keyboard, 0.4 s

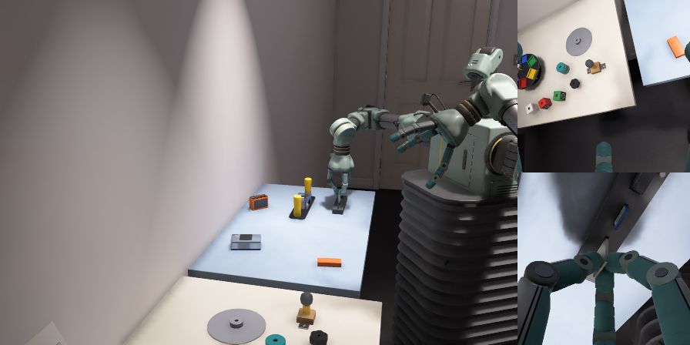R 305 612 1767, 0 100 1, 95 1 -30, 3, tips 0 -10 147, 8 5 146, -7 5 147. L 358 306 1131, -77 63 4, 7 2 100, 142, tips 0 82 147, 71 -41 147, -71 -41 147. Base. Camera 1483, 0 29 96, 100 1 0

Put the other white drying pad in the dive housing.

R> a30 r14 w11 i1 e15 j4 x3
